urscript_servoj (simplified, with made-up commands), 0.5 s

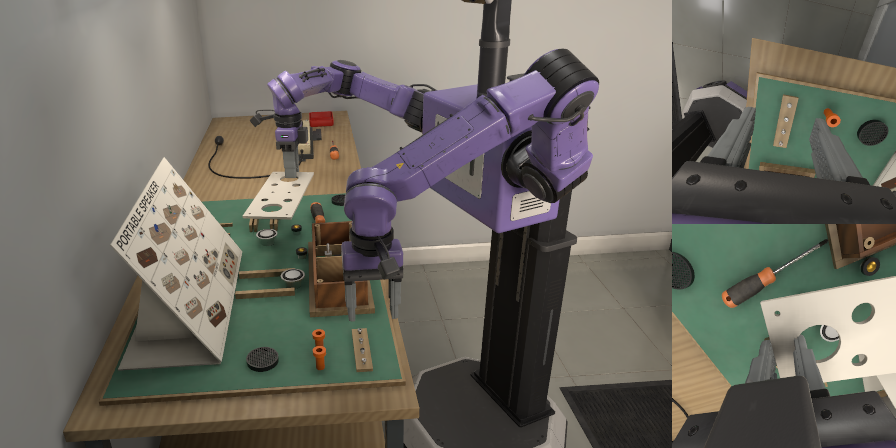R joints 116 68 77 115 -37 -117 -63, 445 -277 175, 1 2 -100, 51 86 2, 23. L joints 153 29 7 96 -13 -72 -79, 517 342 154, 0 0 -100, 94 -34 0, 61. Torso joints 689. Base. Camera 871 1084 732, -33 -83 -45, -92 39 -4
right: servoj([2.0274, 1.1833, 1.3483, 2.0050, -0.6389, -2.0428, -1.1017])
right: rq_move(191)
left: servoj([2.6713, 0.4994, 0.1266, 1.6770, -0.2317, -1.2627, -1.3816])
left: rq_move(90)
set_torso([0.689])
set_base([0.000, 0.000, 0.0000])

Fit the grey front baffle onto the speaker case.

right: servoj([2.1020, 0.8673, 1.3036, 1.9643, -0.5944, -1.8895, -0.4117])
right: rq_move(251)
left: servoj([2.6696, 0.5006, 0.1263, 1.6777, -0.2335, -1.2597, -1.3827])
set_torso([0.690])
set_base([0.000, 0.000, 0.0002])
